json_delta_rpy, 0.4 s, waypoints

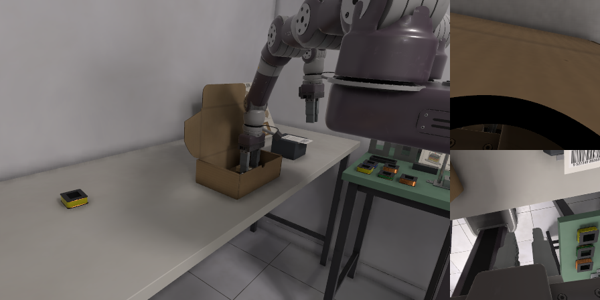R 341 -333 193, -14 0 -99, -1 -100 0, 21. L 461 -137 21, 0 0 -100, 0 -100 0, 51. Base. Camera -34 665 379, 57 -76 -30, -78 -62 7

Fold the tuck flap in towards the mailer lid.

{"right": {"position": {"x": 16.7, "y": 30.3, "z": 46.7}, "rotation": {"roll": -0.1, "pitch": -5.4, "yaw": 0.0}, "grip": 0.00}, "left": {"position": {"x": -0.1, "y": 2.8, "z": 75.3}, "rotation": {"roll": -0.3, "pitch": -0.1, "yaw": 0.0}}}
